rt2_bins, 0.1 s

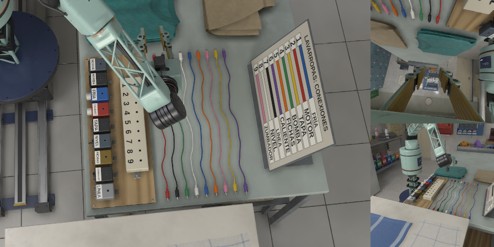R 689 -393 218, -5 94 -34, -100 -5 0, 48. Base. Camera 644 -1233 1686, 7 33 -94, 99 -11 4

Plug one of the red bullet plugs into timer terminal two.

0 128 128 124 128 128 128 186 128 128 128
